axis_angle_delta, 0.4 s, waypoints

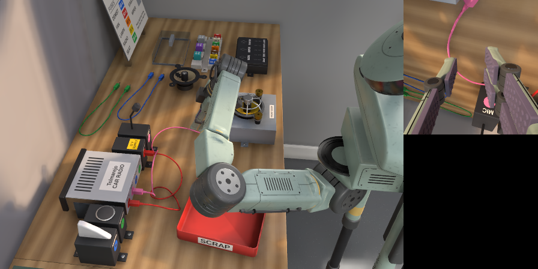R 605 -242 104, 36 -22 -91, -5 97 -25, 32. Base. Camera 482 786 960, 8 -74 -66, -99 -11 0

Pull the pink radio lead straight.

position: -1.6 -4.0 -2.7; rotation: 0.33 -0.08 -0.94 26.7
base: 0.0 0.0 0.0
